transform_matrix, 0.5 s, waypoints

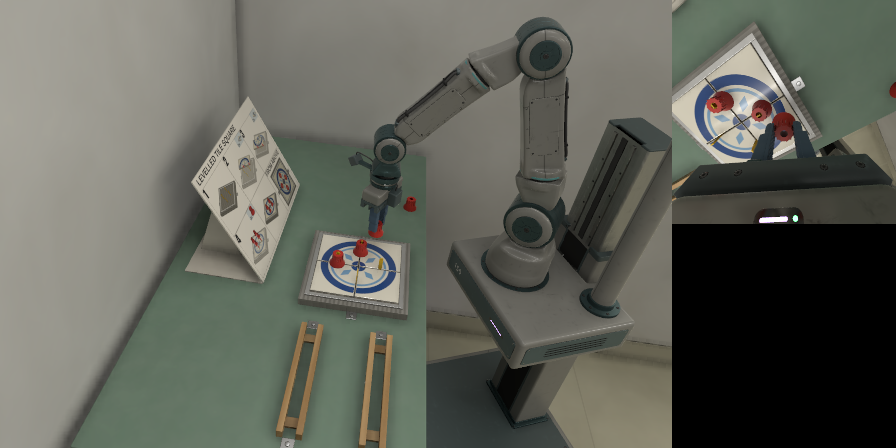R 376 -154 103, 0 -1 -100, -77 -64 0, 25. Base. Camera 809 797 915, -26 -74 -62, -96 27 7
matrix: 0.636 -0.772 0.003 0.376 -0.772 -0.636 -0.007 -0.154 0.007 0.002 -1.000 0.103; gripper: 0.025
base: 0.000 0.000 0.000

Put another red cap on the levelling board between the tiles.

matrix: 0.986 -0.169 0.007 0.386 -0.169 -0.986 -0.007 -0.072 0.008 0.006 -1.000 0.101; gripper: 0.014
base: 0.000 0.000 0.001
